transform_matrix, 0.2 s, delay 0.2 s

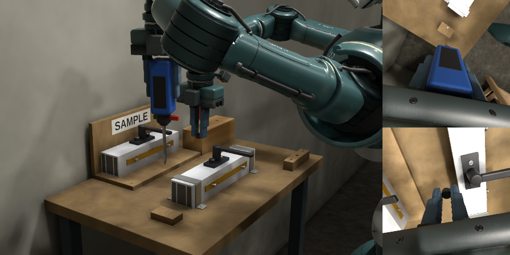R 445 32 130, 1 1 -100, -100 8 -1, 15. L 398 263 285, -1 -1 -100, -96 -27 1, 42. Base. Camera -127 1052 497, 48 -83 -29, -86 -50 0
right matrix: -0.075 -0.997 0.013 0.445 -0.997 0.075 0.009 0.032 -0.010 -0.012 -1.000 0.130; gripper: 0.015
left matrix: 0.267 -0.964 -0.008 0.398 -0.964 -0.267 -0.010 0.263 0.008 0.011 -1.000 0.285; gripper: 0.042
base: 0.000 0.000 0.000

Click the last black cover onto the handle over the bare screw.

right matrix: -0.075 -0.997 0.001 0.394 -0.997 0.075 0.008 0.008 -0.008 -0.001 -1.000 0.122; gripper: 0.000
left matrix: 0.267 -0.964 -0.008 0.397 -0.964 -0.267 -0.009 0.263 0.007 0.010 -1.000 0.287; gripper: 0.032
